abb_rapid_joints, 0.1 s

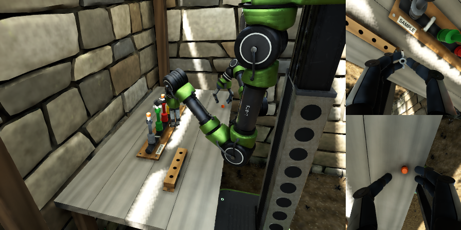R joints 73 -24 137 42 -106 106, 212 -404 847, 0 0 -100, -97 -26 0, 48, tips 0 -33 146, 12 32 147, -12 32 147. L joints -18 -2 137 26 -104 150, 392 78 949, -1 3 -100, 48 -88 -3, 5, tips 0 13 145, 12 -11 146, -12 -7 146. Torso joints 591. Base. Camera 133 889 1476, 27 -83 -50, -96 -28 -5
T_ROB_R: MoveAbsJ [72.9,-24.2,136.5,42.2,-105.7,106.4], vmax, fine, tool0;
T_ROB_R: g_MoveTo 48.2;
T_ROB_R: Set_thumb [0.0,-33.5,145.9];
T_ROB_R: Set_index [11.5,31.8,146.8];
T_ROB_R: Set_middle [-11.5,31.9,146.9];
T_ROB_L: MoveAbsJ [-17.6,-1.8,137.5,25.7,-104.2,149.7], vmax, fine, tool0;
T_ROB_L: g_MoveTo 5.3;
T_ROB_L: Set_thumb [0.0,13.3,144.6];
T_ROB_L: Set_index [11.5,-10.8,146.3];
T_ROB_L: Set_middle [-11.5,-7.4,145.7];
Set_torso [591.0];
Set_base [0.0,0.0,0.0];

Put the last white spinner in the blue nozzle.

T_ROB_R: MoveAbsJ [72.9,-24.4,136.3,41.9,-105.3,106.0], vmax, fine, tool0;
T_ROB_R: g_MoveTo 48.0;
T_ROB_R: Set_thumb [0.0,-33.4,145.9];
T_ROB_R: Set_index [11.5,31.7,146.5];
T_ROB_R: Set_middle [-11.5,31.6,146.9];
T_ROB_L: MoveAbsJ [-26.4,5.9,131.7,27.0,-106.5,150.3], vmax, fine, tool0;
T_ROB_L: g_MoveTo 0.0;
T_ROB_L: Set_thumb [0.0,7.0,142.3];
T_ROB_L: Set_index [11.5,-2.9,143.4];
T_ROB_L: Set_middle [-11.5,-2.6,143.9];
Set_base [-0.1,0.1,0.0];
